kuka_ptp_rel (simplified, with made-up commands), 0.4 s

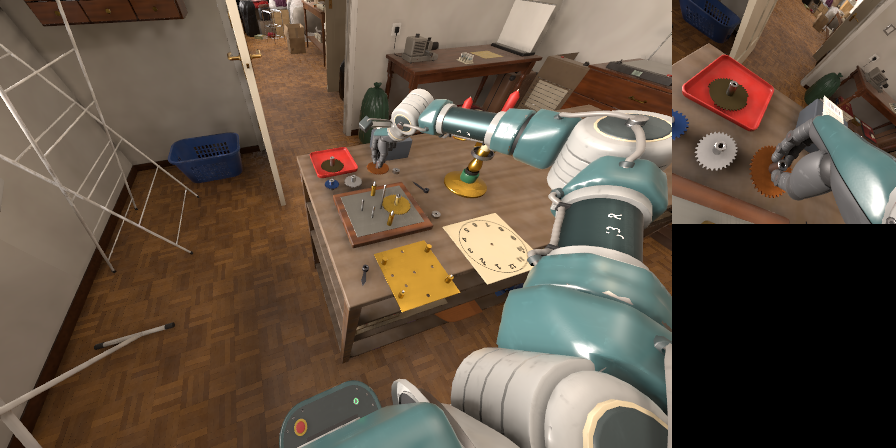R joints 106 60 -115 83 -103 49 -141, 653 -367 933, 0 0 -100, 99 -16 0, 7, tips 15 35 124, 24 56 125, 6 58 125, -10 42 56, -22 42 51. Torso joints 638. Base. Head -20 50. Camera 127 -31 1354, 60 -22 -77, -34 -94 0

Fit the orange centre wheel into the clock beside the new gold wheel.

PTP_REL {A1 7.47, A2 8.10, A3 2.47, A4 15.32, A5 -1.87, A6 9.46, A7 2.47}
GRIP(0.0)
